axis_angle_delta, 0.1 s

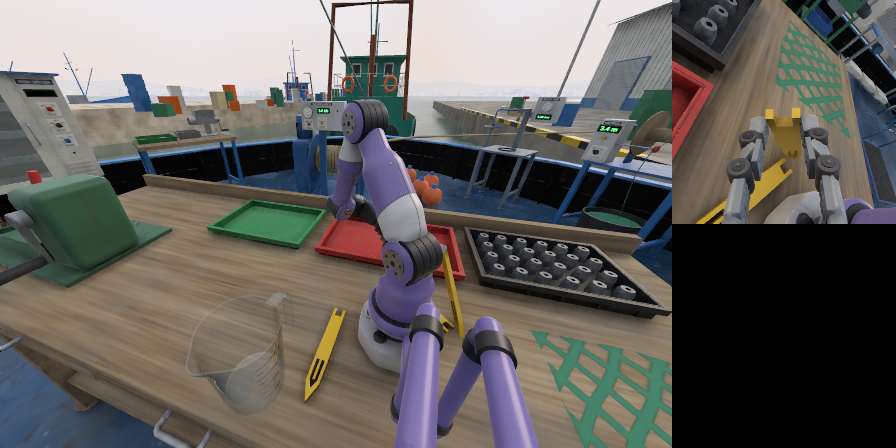R -64 -151 130, -94 14 -33, -13 72 68, 25. Camera 27 314 432, 26 -83 -50, -95 -30 0

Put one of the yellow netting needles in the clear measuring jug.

position: 0.3 -0.5 1.3; rotation: 0.07 -0.41 0.91 4.4; gripper: 0.0
